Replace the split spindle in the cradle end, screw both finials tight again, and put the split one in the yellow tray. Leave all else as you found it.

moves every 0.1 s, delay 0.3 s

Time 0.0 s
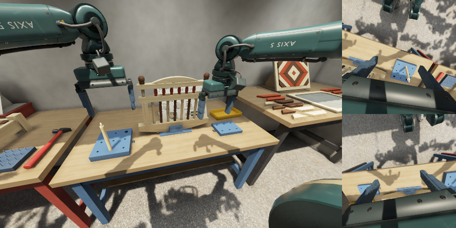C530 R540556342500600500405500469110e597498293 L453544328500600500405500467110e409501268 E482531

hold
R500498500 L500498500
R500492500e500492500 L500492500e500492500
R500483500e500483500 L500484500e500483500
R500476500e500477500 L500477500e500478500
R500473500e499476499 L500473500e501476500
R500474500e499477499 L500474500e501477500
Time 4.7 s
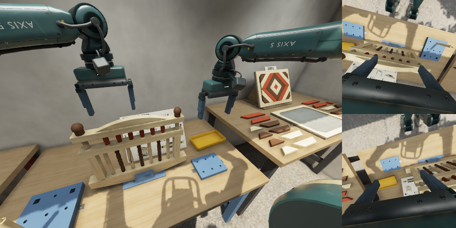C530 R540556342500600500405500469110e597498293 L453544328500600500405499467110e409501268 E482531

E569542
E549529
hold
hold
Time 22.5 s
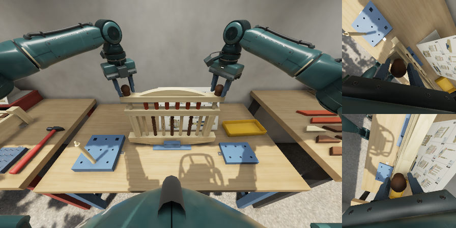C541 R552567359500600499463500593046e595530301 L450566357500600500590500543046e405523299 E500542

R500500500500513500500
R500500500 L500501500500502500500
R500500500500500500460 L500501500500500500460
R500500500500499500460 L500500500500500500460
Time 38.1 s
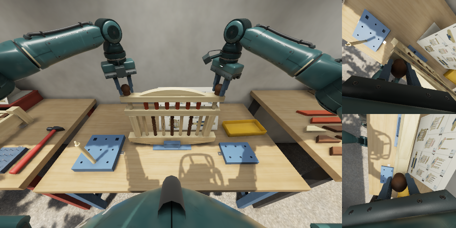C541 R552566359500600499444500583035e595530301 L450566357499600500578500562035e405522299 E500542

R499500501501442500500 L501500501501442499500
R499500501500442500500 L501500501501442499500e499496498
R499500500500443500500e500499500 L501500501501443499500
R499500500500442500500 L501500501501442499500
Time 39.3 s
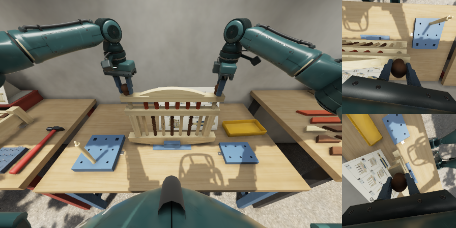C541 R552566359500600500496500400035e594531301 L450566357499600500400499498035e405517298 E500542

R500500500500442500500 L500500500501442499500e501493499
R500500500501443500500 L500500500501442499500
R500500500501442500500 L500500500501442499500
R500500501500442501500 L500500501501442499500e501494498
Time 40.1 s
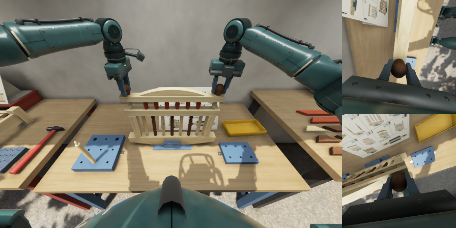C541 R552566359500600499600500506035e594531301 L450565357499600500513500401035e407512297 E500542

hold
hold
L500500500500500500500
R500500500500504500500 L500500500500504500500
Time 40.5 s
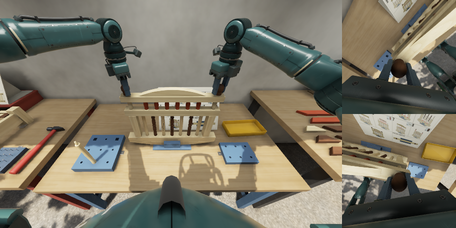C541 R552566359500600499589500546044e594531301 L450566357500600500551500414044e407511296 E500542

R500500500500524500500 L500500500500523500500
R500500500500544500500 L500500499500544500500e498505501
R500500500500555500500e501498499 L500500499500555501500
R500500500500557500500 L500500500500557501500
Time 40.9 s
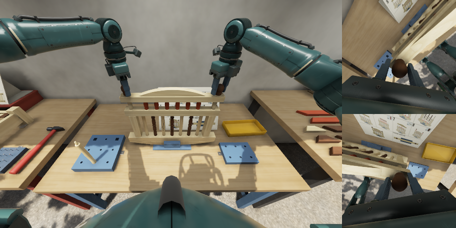C541 R551566359500600499591501540046e594531301 L450566358500600500546501411046e407512296 E500542

R500500500500557500500 L500500500500557500500e499504501
R500500500500558500500 L500500500500558500500
R500500500500558500500e500498500 L500500500500558500500
R500500500500558500500 L500500500500557501500
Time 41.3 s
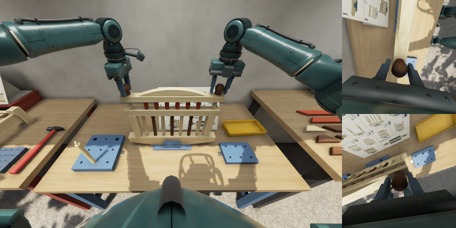C541 R551566359499600500593500464046e595531301 L450565357499600500471500404046e406514297 E500542

R500500500500558500500 L499500500500557501500
R500500500499558500500 L500500500500558500500e499504501
R500500500499558500500 L500501500500558500500
R500500500500557500500e500497500 L500500500500557501500
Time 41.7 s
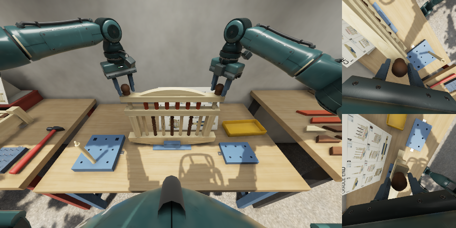C541 R551566359500600500536500407046e595531301 L450565357499600501410500457046e405516298 E500542

R500500500500556500500 L500500500500557501500
R500500500500557500500 L500499500500558500500
R500500500500557500500 L500501500500557500500e500503501
R500500500500558500500e500498500 L500501501500558501500
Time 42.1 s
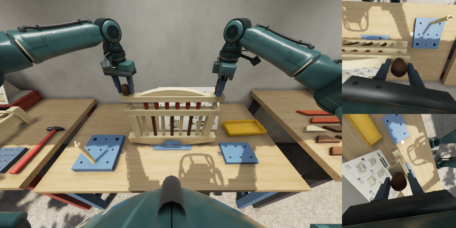C541 R551566359500600500454500411046e595530301 L450566357499600501408499539046e405519298 E500542

R500500500500558500500 L500500500500557501500
R500500500500558501500 L500500500500557501500
R500500500500557501500e501498499 L500500500500557500500
R500500500500557500500 L500500500500558500500e500501500
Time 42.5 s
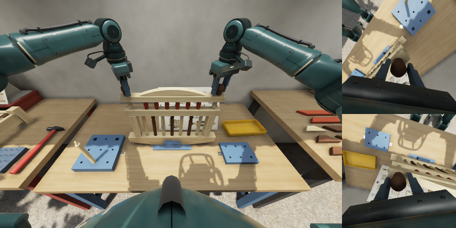C541 R551566359500600500404500474046e594530301 L450566357500600500467499594046e405520299 E500542

R500500500500557500500 L500499500500557500500
R500500500500557500500 L500499500501557500500
R501500500500557500500 L500501500500557501500
R500500500500557500500 L500501500500557501500e500501500
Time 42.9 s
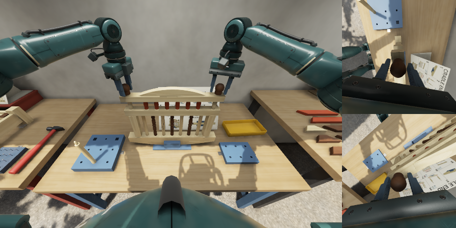C541 R551566359500600500415500553046e595529300 L450565357500600500548500588046e405521299 E500542

R500500500500558501500 L500500500500558500500
R500500500500554501500 L500499500500554500500
R500500500500534500500e500498500 L500501500500534500500
R500501500500514500500 L501500500500514500500
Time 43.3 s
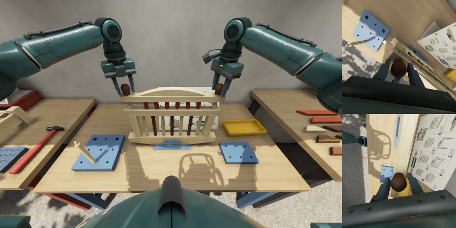C541 R552566359500600500482500598046e595530300 L450565357499600500597500524046e405523299 E500542

L500500500
R500500500500500500460 L500500500500500500460
R500500500500499500460 L500500500500499500460
R500500500500499500460 L500500500500499500461
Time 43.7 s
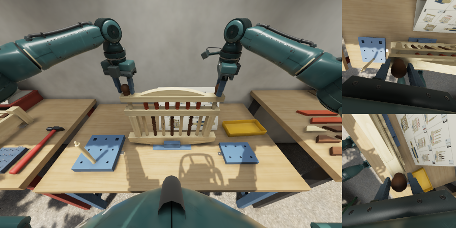C541 R552566359500600500524500597046e595530300 L450566357500600500598500483046e405524299 E500542

R500500500500500500463
hold
hold
hold
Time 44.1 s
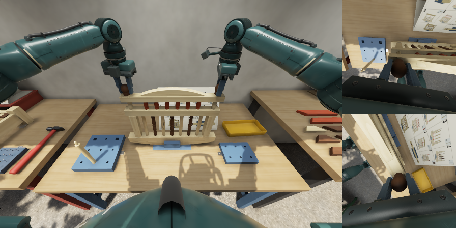C541 R552566359499600500523500597035e595530300 L450565357500600500599500483035e405524299 E500542

hold
R500500500500477500500 L500500500500477500500
R500500500500454500500 L500500500500454500500e500496499
R500500500500443500500 L500500500500444500500
R500500500500442500500e499498501 L500500500500442500500
R500500500500443500500 L500500500500443499500
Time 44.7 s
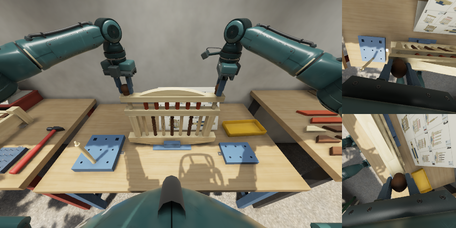C541 R552566359499600500502500600035e595530300 L450565357500600500600500505035e405523299 E500542

R500500500501442500500 L501500500500442499500e500495498
R500500500501442500500 L501500500500443499500
R500500501501442500500e500499500 L501500500501442499500
R499500501500442500500 L501500501501442499500
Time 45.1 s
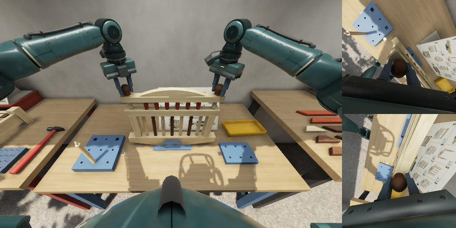C541 R552566359499600499428500569035e595531300 L450566357499600500564500577035e405522299 E500542

R499500501501442500500 L501500501501442499500
R499500500501443500500 L501501501501443499500e500495499
R499500500500442500500 L501501501501442499500
R499500500500442500500e499498501 L501501501501442500500
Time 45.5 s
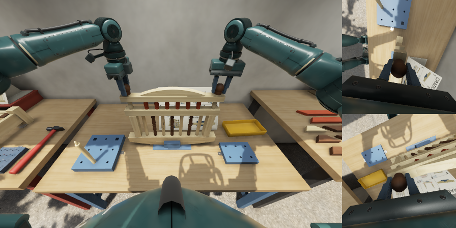C541 R552566359500600499400500503035e595530301 L450565357499600500496500600035e405520299 E500542

R499500501500442500500 L501501501500442500500
R499500500500442500500 L501501501501442500500e500496498
R499500500500443500500 L500501501501443500500
R499500500501442500500e501499499 L500501500500443499500e500494498
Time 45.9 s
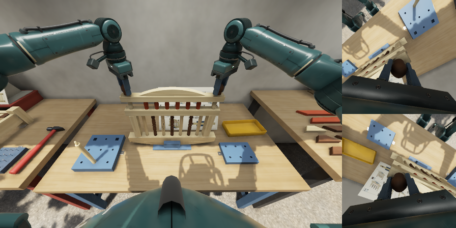C541 R552566359500600500438500421035e595531301 L450566357499600500417500556035e405519298 E500542

R499500500500443500500 L500501501500443499500
R500500500500443500500 L500501500500443499500
R500501500500443500500 L500501500500443500500e501494498
R500500501500442500500 L500501500500442500500
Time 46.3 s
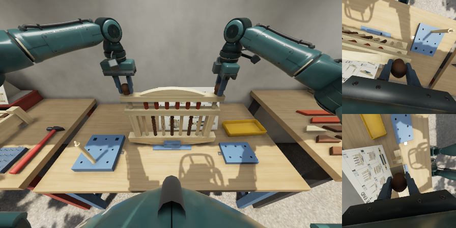C541 R552566359500600500517500401035e594530301 L450565357500600500403500476035e405516298 E500542

R500500500500442500500e500499500 L500501501500442500500
R500501500500443500500 L499501501500443499500
R500500500500443500500 L499500500500443499500e500493497
R500497501500443500500 L499498500500443500500
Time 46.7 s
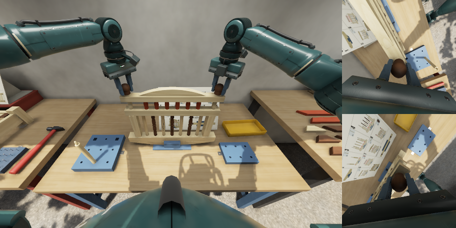C541 R552566359500600500585500447035e594531301 L450565357499600500453500412035e406514297 E500542

R500494501500447500500 L500495500500447500500
R500495500500466500500e500495499 L500495500501466500500
R500498499500486500500 L500497500500486500500
hold
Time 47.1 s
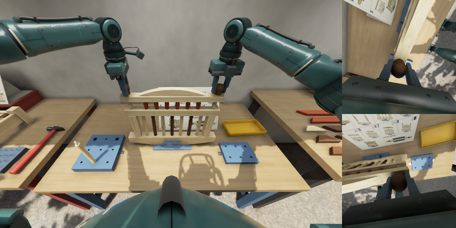C541 R552565359500600500597500525035e594531301 L450565357500600500532500405035e407511296 E500542

R500500500
hold
hold
hold
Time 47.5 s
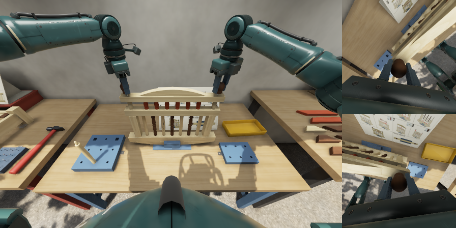C541 R552564359500600500589500545035e594530301 L450564357500600500551500414035e407511296 E500542

R500496500 L500496500
R500491500e499491499 L500491500
R499484498500503500500e500486497 L500484497501503500500
R500481493500508500500e502485496 L500482491500507500500
R499486483500522500500e510484490 L501487478500517500500
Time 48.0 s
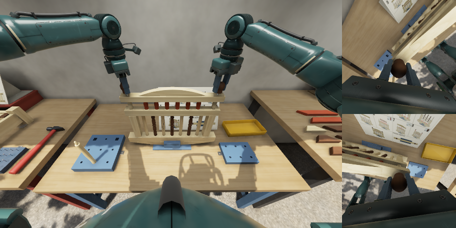C541 R552562359500600499589501545035e594528300 L450562357500600500551500414035e407510296 E500542

R499495473500536500500e517489487 L502497466500528501500
R499502466500547500500e522494484 L503508459500536501500
R499508463500552500500 L504520459499540500500
R497518466499555500500 L505533465499539500500e480513491
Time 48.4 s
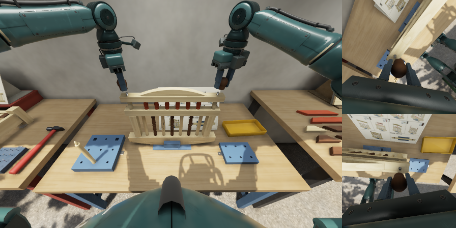C541 R551557352500600500599500516035e598522297 L451557349499600501529501404035e402508292 E500542

R496527470499556500500 L506544471499538500500e486516496
R495536475499556500500 L506549478499536500500
R495542479500555501500 L506551482499534500500
R495545482500554501500e510514494 L506552488500530500500
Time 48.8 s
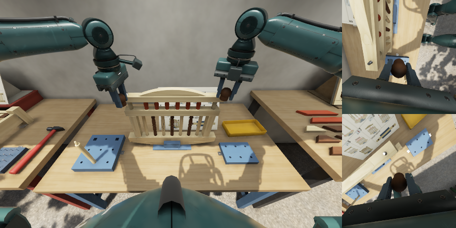C541 R550564338500600500582500442035e606524291 L453570334499600501473501404035e394513288 E500542

R495546485500552500500e505515498 L506553493500527500500
R495549490500549500500e502520501 L506555498500525500500
R494552496500544501500 L505555502500523499500
R494555499500542501500 L505556502500522500500e508524511
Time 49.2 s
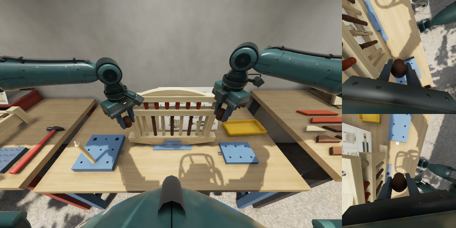C541 R548580331500600500526500404035e610528289 L455589329499600500437500422035e392520290 E500542

R494556501500540500500 L505556502500522500500e510524511
R495555503500539500500 L506555503501522500500e512525511
R495555503500539501500e496515504 L506555503501522500500e514527511
R494556502500540501500e490527505 L505556502500523500500e516528511
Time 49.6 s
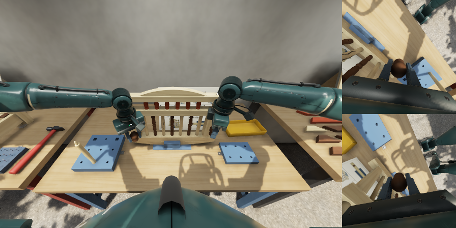C541 R545605329500600500457500410035e609540291 L458615329500600500413499452035e397533296 E500542

R494555503500540500500 L505555502500523499500e517528509
R494557502500539500500 L505552502500520499500
R495554503501537500500 L504545502501516500500
R495549502501533500500 L502534501501510500500
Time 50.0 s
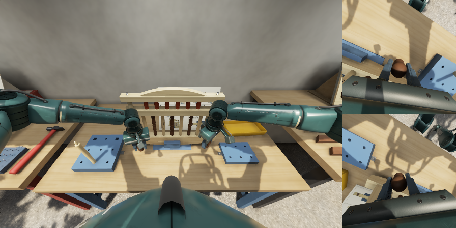C541 R543629330500600499415500448035e604551294 L460639330500600499401500483035e403545300 E500542

R496542502500527500500 L501525500500505500500
R497533501500517501500 L500518500
R499524501501507501500 L500514500
R500517500501502500500e494506501 L500509500
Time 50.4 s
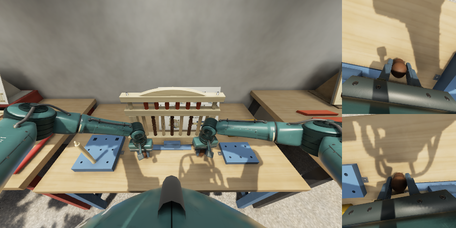C541 R541650331501600499400500493035e598564294 L461654330500600500400500500035e408555301 E500542

R500513500 L500504500
R499507501500500500500 L500503500
R500504500
hold
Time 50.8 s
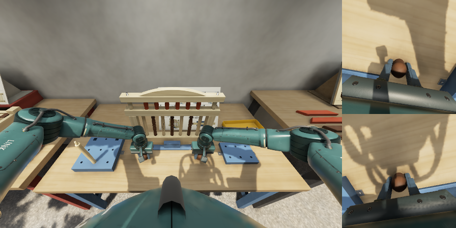C541 R541659331500600500400500499035e596568294 L461658331500600500400500500035e410557302 E500542

R500501500500500500517 L500503500500500500517
hold
hold
R500500500
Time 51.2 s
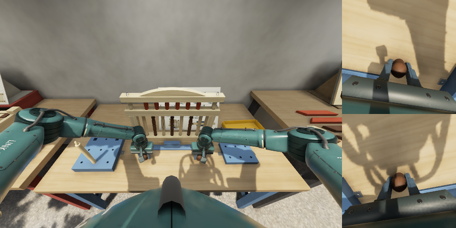C541 R541659331500600500400500499037e596568294 L461659330500600500400500500040e410558302 E500542

hold
hold
R500493500 L500492500
R501483499500500500512 L499483500500499499512
R504469499499503501500 L496469499499497498500e485480497
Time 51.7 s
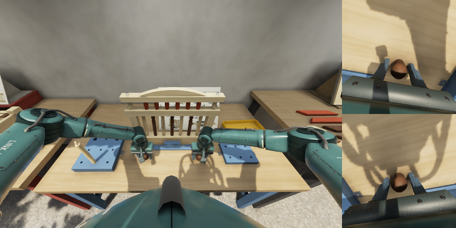C541 R541660331500600500400500499052e596568294 L461659330500600500400500500052e410558301 E500542

R508458498497508503500 L491459497497492497500e479474494
R516450496494516507500 L482452496494483494500e466473484
R524448493491524510500 L473450494492475491500e456475473
R529447491488530512500 L467449492490470488500
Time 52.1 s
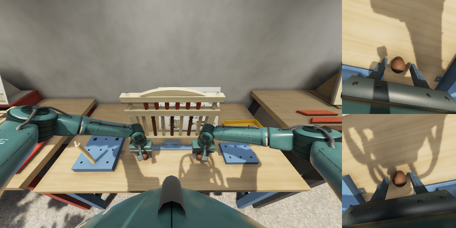C541 R542650330499600499400499502064e601563293 L460650330502600499400502497064e404550300 E500542

R531446492487532513500 L466448493488467487500
R529445496485534515500 L468446496486465485500
R526444502483535517500e525481470 L472444501484464483500
R524442508481537519500 L477441507482464480500
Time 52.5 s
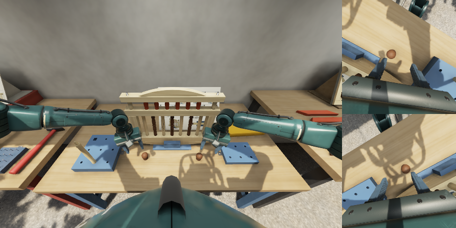C541 R552628328482598490409487539064e616554281 L449629327518598491409513460064e385541286 E500542

R521441515480537521500e510492487 L482440514481464478500e485493476
R515447522482533520500e506493491 L488445522482467479500e492495487
R511453530484530518500 L493451531483470481500e500495499
R502465541487524513500 L500464541487476485500
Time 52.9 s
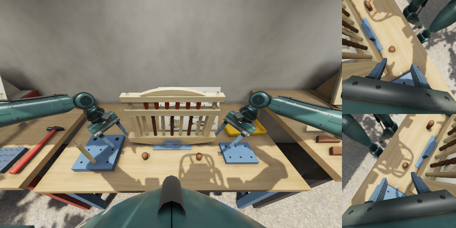C541 R563604329451586485445483582064e624547271 L438605329548587487446517418064e375538272 E500542

R495477549490519510500 L505475549491481489500
R492485548493514507500 L508484547493486493500
R493489541495511505500 L507488541495489495500
R495493526498507502500 L505493526497493497500
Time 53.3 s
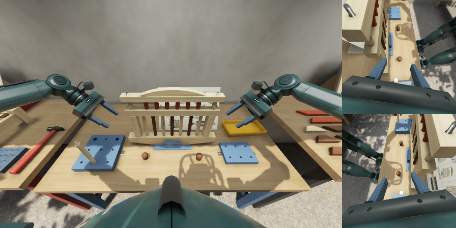C541 R566586344428569493485494599064e621546277 L436586343572570495486506401064e378537276 E500542

R498497512499503501500 L502497512499497498500
R500499504 L500499504
hold
hold
